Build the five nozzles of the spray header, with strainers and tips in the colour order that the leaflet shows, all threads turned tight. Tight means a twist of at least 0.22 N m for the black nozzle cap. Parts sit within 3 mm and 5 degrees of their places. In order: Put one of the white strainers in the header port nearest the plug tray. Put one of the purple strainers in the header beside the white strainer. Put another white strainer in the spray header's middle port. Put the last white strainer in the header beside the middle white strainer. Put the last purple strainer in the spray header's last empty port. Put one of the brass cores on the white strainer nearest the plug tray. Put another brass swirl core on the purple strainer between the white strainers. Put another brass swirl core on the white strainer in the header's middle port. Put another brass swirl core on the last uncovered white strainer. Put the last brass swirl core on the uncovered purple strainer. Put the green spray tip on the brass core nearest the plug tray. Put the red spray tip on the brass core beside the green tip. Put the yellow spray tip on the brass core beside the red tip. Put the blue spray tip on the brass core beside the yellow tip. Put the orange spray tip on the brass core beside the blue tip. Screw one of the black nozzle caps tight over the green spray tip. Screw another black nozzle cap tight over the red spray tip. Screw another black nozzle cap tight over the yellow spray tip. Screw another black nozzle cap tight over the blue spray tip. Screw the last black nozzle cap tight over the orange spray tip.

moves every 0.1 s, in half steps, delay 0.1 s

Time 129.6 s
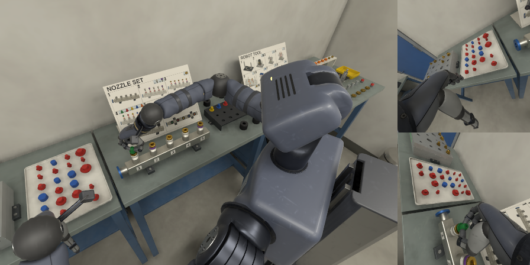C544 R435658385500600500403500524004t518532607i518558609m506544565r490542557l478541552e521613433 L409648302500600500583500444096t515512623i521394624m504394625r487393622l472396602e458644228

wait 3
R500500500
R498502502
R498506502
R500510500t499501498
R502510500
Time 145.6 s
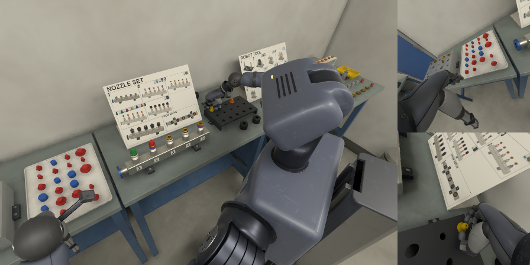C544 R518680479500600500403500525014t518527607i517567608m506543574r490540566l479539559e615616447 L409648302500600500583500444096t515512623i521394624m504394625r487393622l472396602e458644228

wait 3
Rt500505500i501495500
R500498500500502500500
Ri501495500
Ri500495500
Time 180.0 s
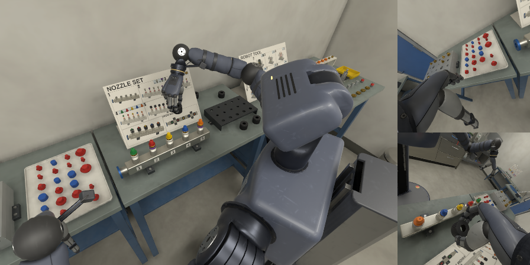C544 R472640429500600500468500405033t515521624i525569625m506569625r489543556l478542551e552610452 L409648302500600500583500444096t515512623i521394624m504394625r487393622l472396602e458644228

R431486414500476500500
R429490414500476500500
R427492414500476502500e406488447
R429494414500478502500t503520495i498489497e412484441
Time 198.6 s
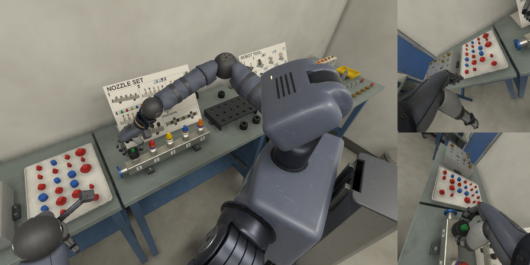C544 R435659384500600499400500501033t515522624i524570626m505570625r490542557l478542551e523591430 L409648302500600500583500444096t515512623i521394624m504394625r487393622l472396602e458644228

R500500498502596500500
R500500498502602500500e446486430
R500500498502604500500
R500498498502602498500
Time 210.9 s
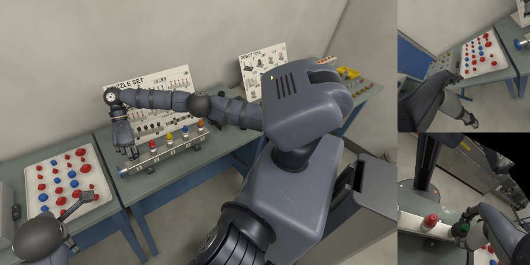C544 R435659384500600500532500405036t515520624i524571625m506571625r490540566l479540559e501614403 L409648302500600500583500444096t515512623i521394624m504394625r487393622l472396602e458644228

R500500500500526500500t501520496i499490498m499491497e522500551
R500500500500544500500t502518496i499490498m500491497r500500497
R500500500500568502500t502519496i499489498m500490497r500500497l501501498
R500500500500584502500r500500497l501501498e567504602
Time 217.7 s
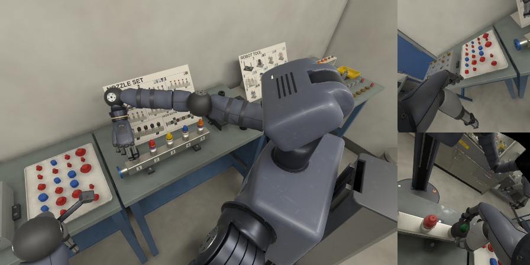C544 R435659384500600500525500403035t515519624i524569626m506569626r490540566l479539559e502614407 L409648301500600500583500444096t515512623i521394624m504394625r487393622l472396602e458644228

R500500502500566500500t502522495i498488497m500491497l500500497
R500500502500584500500i498487496m499489496r500500497e567504600
R502498502500596502500r500500497l501501498
R502500502500600502500r500500497l501501498
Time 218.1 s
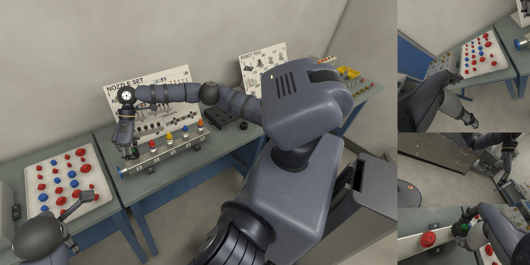C544 R435659384500600501469501405034t514521624i524569626m506569625r490540562l479540556e515614427 L409648302500600500583500444096t515512623i521394624m504394625r487393622l472396602e458644228

R502498500498596502500t504521495i498487497m500490497r500500497l501501498e558462558
R502498500498588502500e543438537
R502498502498582502500r500501497l500500498 L500498502
R502498502498578500500e516428501
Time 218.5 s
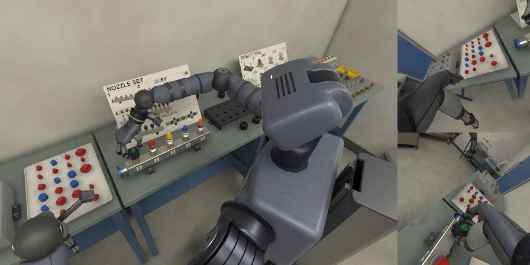C544 R435659384500600500418500443034t514521624i524569626m506570625r490540559l479541554e524604435 L409648302500600500583500444096t515512623i521394624m504394625r487393622l472396602e458644228

R502498500500576500500l500500498 L502500498
R502500498502576500500e493454482 L502500498
R502500498500580500500i498486496r499501499l500501499e483488483
R502498498500586500500
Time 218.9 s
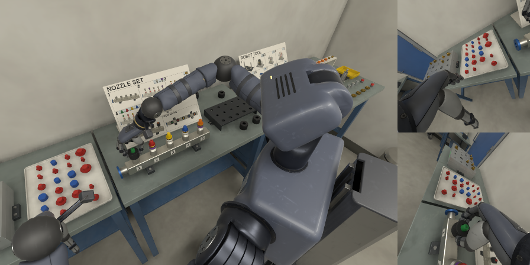C544 R435659384500600500400500496034t514521624i524569626m506570625r490541557l479541552e524595433 L409648302500600500583500444096t515512623i521394624m504394625r487393622l472396602e458644228

R502500498500594500500
R502500498502600500500m499489496r500501499l500501499
R502498498502602500500e446486430
R502498498502600500500
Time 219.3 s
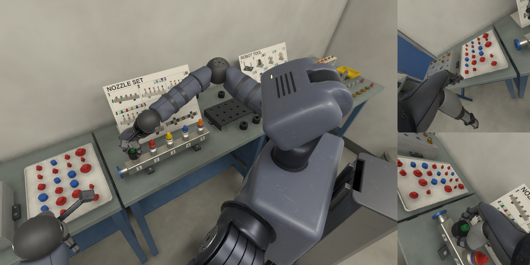C544 R435659385500600499421500562033t513521624i524568626m506570625r490542556l478542551e515592422 L409648302500600500583500444096t515512623i521394624m504394625r487393622l472396602e458644228

R502498498502590498500
R504498498502578498500t508520496r500501500e456534445
R504498498502564500500e465550461
R504498498500552500500t511520496m500487496e473554471
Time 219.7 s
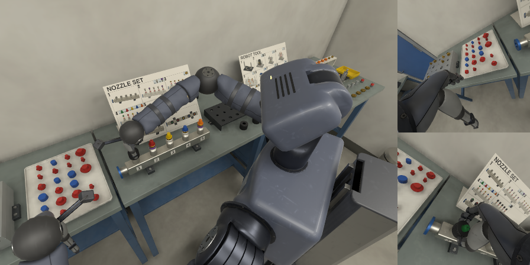C544 R435659384499600500467500594032t510522624i525567626m506571626r490543556l478542551e506598411 L409648302500600500583500444096t515512623i521394624m504394625r487393622l472396602e458644228

R506498498500542498500e479542473
R506498498500534498500t513520496
R506498498502520498500
Rt515520495m499486495
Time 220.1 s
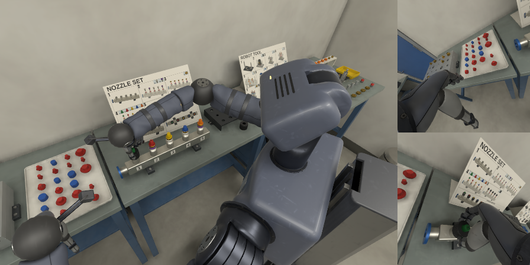C544 R434659384500600500488500599032t509522624i526567626m506571626r490543556l478542551e503604407 L409648302500600500583500444096t515512623i521394624m504394625r487393622l472396602e458644228

R506498498500504500500
hold
Rt511514498i497491498m500490497
R506498498500506498500t503504499i499497499m500497499
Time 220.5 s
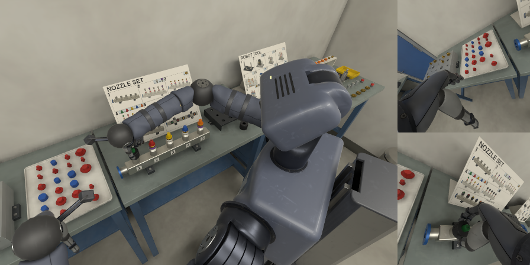C544 R434659384499600500488500599032t510522624i526567626m506571626r490543556l478542551e503604407 L409648302500600500583500444096t515512623i521394624m504394625r487393622l472396602e458644228

Rt500499500i500501500m500501500
R506500498500506500500t500498500i500502500m500502500
Rt500497500i500503500m500503500
Rt500495500i499504500m500504500
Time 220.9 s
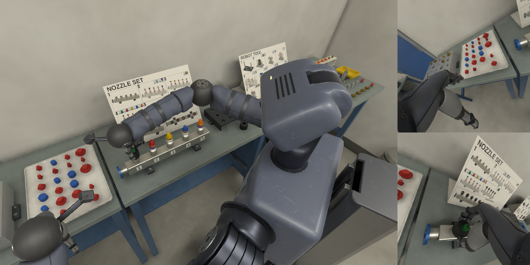C544 R435659384499600500491500600037t510520624i527571626m507574626r490543556l478542551e503604406 L409648302500600500583500444096t515512623i521394624m504394625r487393622l472396602e458644228

R502496500500500498500t502490500i500514499m500510499r500500503l500499501
R500486500500494498500t504492500i499514499m500508499r500498506l500499504
R500472500500486500500i497509499r500498504l500498504
R502458500500476500500t503498500i497501500m500501500r500498506l501498506
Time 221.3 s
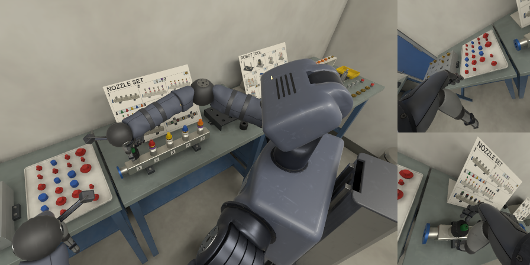C544 R435657384500600500486500599057t513512624i526585625m507583625r490541561l478541554e503602407 L409648302500600500583500444096t515512623i521394624m504394625r487393622l472396602e458644228

R504448508500470500500r500499505
R509452538500466500500l501499504
R520462567500466500500i500499500
R545474581500468500500
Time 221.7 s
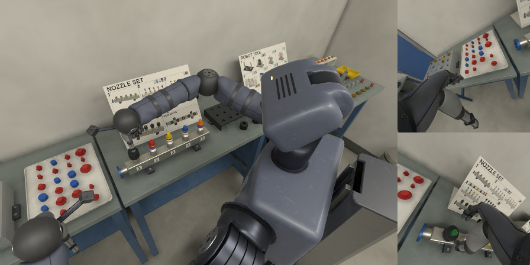C544 R437647391500600500463500593057t514511624i524583625m507583625r490540566l479539559e510597418 L409648301500600500583500444096t515512623i521394624m504394625r487393622l472396602e458644228

R567482580500468500500l500500501e587484599
R580488575500468500500e601490599
R586492571500468500500e609498591
R588498567500466500500e615508580
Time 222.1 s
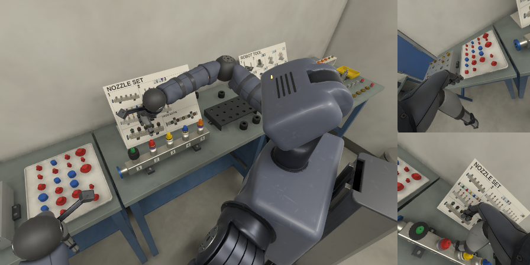C544 R453644408500600500442499581057t514511624i524582625m507583625r490540566l479539560e531595438 L409648302500600500583500444096t515512623i521394624m504394625r487393622l472396602e458644228

R588500563500466498500e620512570
R590502561498468498500e628516560
R592504559498468500500e634520548
R594506559500468500500e639524536
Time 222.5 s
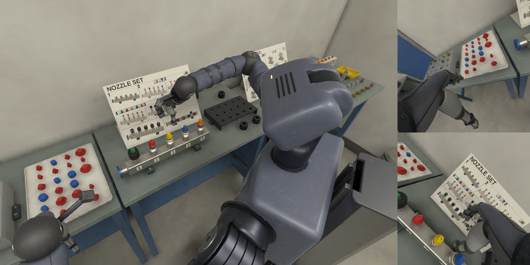C544 R472644421500600500424500565057t514511624i524582625m507583625r490540566l479539560e558598452 L409648302500600500583500444096t515512623i521394624m504394625r487393622l472396602e458644228

R594508557500468498500e643526523
R596510555500468498500e644530509
R596512553500468500500e644534495
R596512551500466500500e639534482
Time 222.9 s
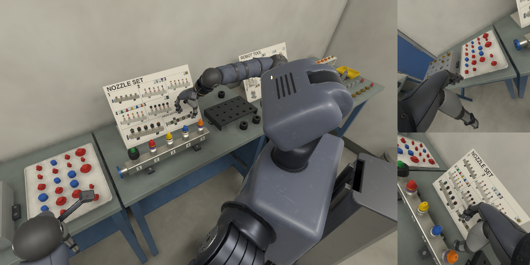C544 R492647433500600500411499545057t514511624i524582625m507583625r490540566l479539560e589605455 L409648302500600500583500444096t515512623i521394624m504394625r487393622l472396602e458644228

R598514551500466498500
R598516549500468498500
R598518547500468500500
R597520545500466500500
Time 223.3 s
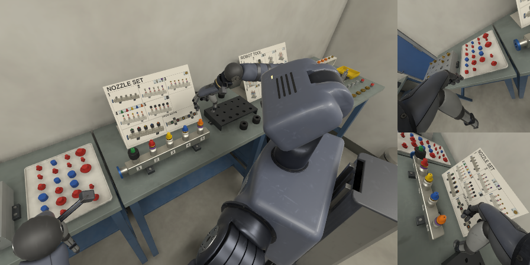C544 R513650444500600500402500522057t514511624i524582625m507583625r490540566l479539560e616612446 L409648302500600500583500444096t515512623i521394624m504394625r487393622l472396602e458644228

R599522543500466500500
R599524541500466500500
R599528537500466498500
R599534533500466498500e552522448
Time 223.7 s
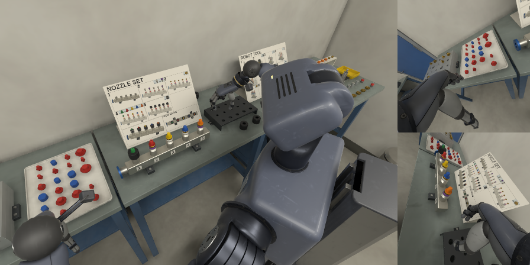C544 R534655452499600500400499498057t514511624i524582625m507583625r490540566l479539560e634616434 L409648302500600500583500444096t515512623i521394624m504394625r487393622l472396602e458644228

R599540527500466498500e546524450
R597546517500466500500
R588554505500466498500
R568554490500466498500
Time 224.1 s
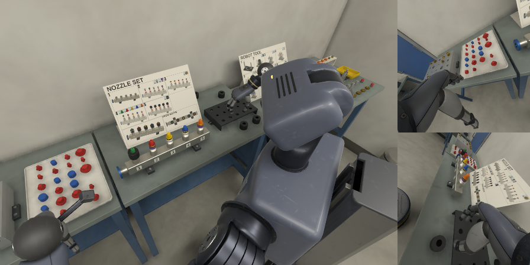C544 R554665456500600500404499473057t514511624i524582625m507583625r490540566l479539560e643620424 L409648302500600500583500444096t515512623i521394624m504394625r487393622l472396602e458644228

R543548483500468498500
R520540489500474500500
R506530496500482500500
R500520500
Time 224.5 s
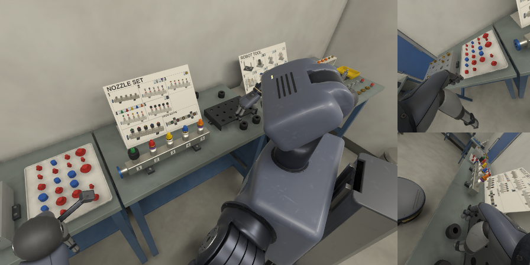C544 R560674454499600500410499456057t514511624i524582625m507583625r490540566l479539560e644620422 L409648302500600500583500444096t515512623i521394624m504394625r487393622l472396602e458644228

R500514500
hold
hold
hold
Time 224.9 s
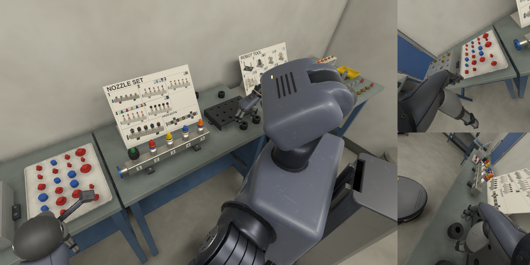C544 R560675454500600500411500455057t514511624i524582625m507583625r490540566l479539560e644620423 L409648302500600500583500444096t515512623i521394624m504394625r487393622l472396602e458644228

hold
R498500500500498500500
hold
R500500500
hold
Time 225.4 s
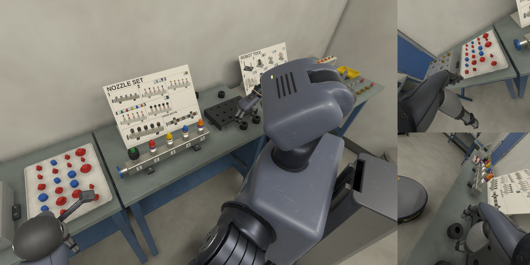C544 R560675454500600500411500454057t514511624i524582625m507583625r490540566l479539560e643620423 L409648302500600500583500444096t515512623i521394624m504394625r487393622l472396602e458644228

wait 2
R500508500
R500518500
R500526500e500506500
R500528500
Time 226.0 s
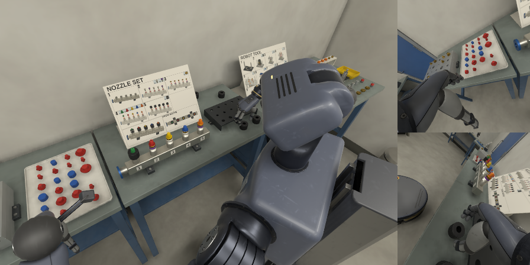C544 R560679454500600500411500454057t514511624i524582625m507583625r490540566l479539560e643620423 L409648302500600500583500444096t515512623i521394624m504394625r487393622l472396602e458644228

R500524500
R500518500
hold
hold
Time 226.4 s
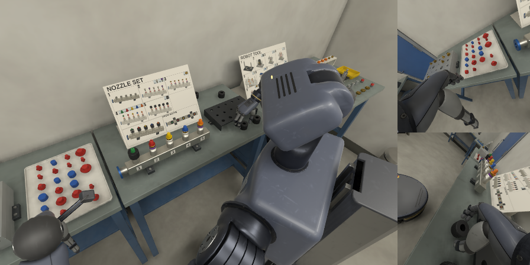C544 R560683454500600500411500454057t514511624i524582625m507583625r490540566l479539560e643621424 L409648302500600500583500444096t515512623i521394624m504394625r487393622l472396602e458644228

R500500500
hold
Rt501505500i500496500m500496500
Ri500495500m500495500
Rt500505500i500495500m500495500
Rt500504500i500495500m500495500
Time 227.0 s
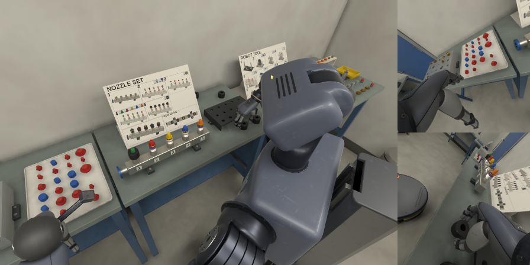C544 R560683454500600500411500454048t515515624i524578625m507578625r490540566l479539560e643621424 L409648302500600500583500444096t515512623i521394624m504394625r487393622l472396602e458644228

Rt500504500i500495500m500495500
Rt500504500i500495500m500495500
Rt500503500i500495500m500495500
Rt500503500i500496500m500495500
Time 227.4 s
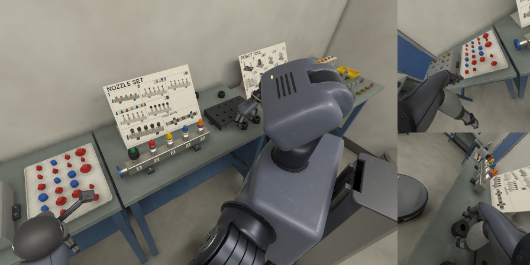C544 R560683454500600500411500454038t515519624i524572625m507572625r490540566l479539560e643621424 L409648302500600500583500444096t515512623i521394624m504394625r487393622l472396602e458644228

Rt500503500i500495500m500495500
Rt500499500i500498500m500499500
Rt500507499i500498499m500497498l500500499
Rt501515497i499495498m499494497r500500497l500500497
Rt502522495i499492498m499491497l501500497
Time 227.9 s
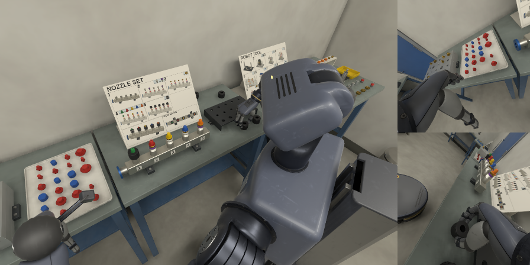C544 R560683454500600500411500454036t515519624i524570625m507570625r490540566l479539559e643621424 L409648302500600500583500444096t515512623i521394624m504394625r487393622l472396602e458644228

R500492500t502520496r500500497
R500482500500498500500i499490498m500490497r500500497l501501497
R500470498500494500500
R498458498500492500500t501518496r500500497
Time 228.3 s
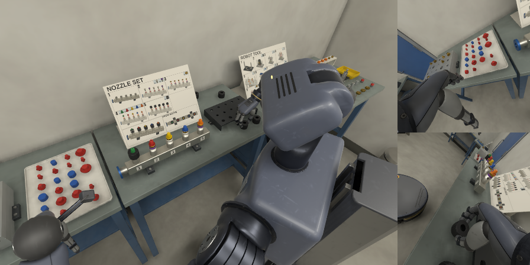C544 R560680454500600500412500453033t515522624i524570625m506570625r490540562l479540555e643620424 L409648302500600500583500444096t515512623i521394624m504394625r487393622l472396602e458644228

R490442494500492500500r500500497l500500498
R476430487500492500500
R453426475500492500500r500501497l500500498
R433428464500492498500
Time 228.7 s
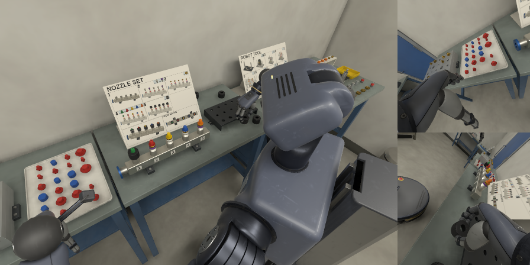C544 R556667452500600500415500448033t515521624i524569625m506569625r490540559l479540553e641619426 L409648302500600500583500444096t515512623i521394624m504394625r487393622l472396602e458644228

R419436459500492498500
R413446455500492500500r499501499l500501499
R408454453500492502500
R408458451500492502500
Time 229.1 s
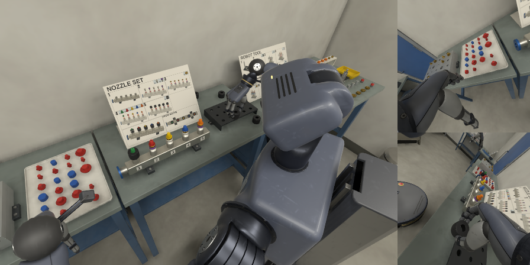C544 R539654443500600500418501443033t515521624i524569625m506569625r490542557l479541552e629615438 L409648302500600500583500444096t515512623i521394624m504394625r487393622l472396602e458644228

R406462449498492500500r500501499l500501499
R404468449498492500500
R404472449500492500500e409468545
R404474449500492502500e405464539
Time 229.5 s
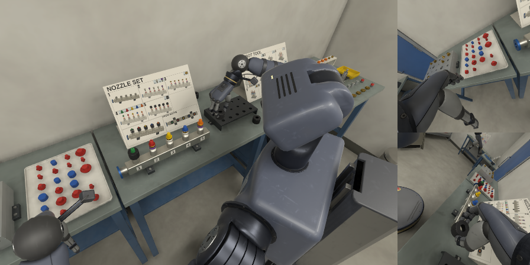C544 R519647432501600500422500438033t515521624i524569625m506569625r490542556l478542551e611610449 L409648302500600500583500444096t515512623i521394624m504394625r487393622l472396602e458644228

R404474449500492502500
R404478449500492502500
R402480449500494502500
R402482449500494500500e390468509
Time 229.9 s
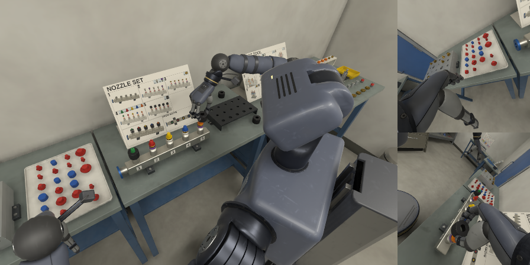C544 R498642421500600500425500433033t515521624i524569625m506569625r490543556l478542551e588603454 L409648302500600500583500444096t515512623i521394624m504394625r487393622l472396602e458644228

R402484447500492500500e386466500
R400486447500492502500e392474493
R402490447500492502500e391482485
R402492447500492502500e391484477
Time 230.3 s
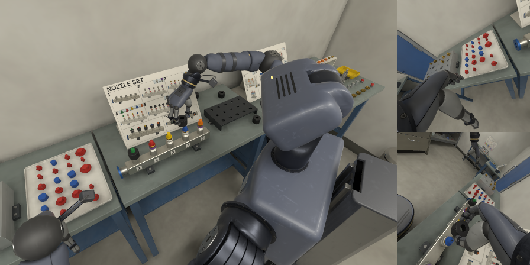C544 R477639409501600500429500429033t515521624i524569625m506569625r490543556l478542551e564597453 L409648302500600500583500444096t515512623i521394624m504394625r487393622l472396602e458644228

R402498447500492502500e391490469
R406504449500492502500e399496465
R425516460500492502500e419506469
R445524474500494502500
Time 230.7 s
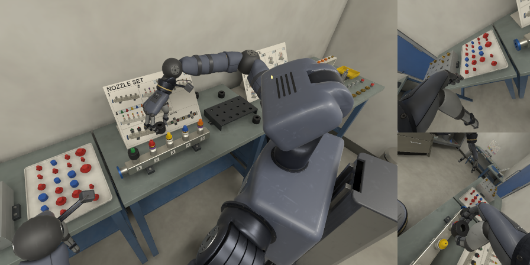C544 R457639398501600500434500425033t515521624i524569625m506569625r490543556l478542551e543596446 L409648302500600500583500444096t515512623i521394624m504394625r487393622l472396602e458644228

R474526489500494502500
R494522498
R502516500
R502512500
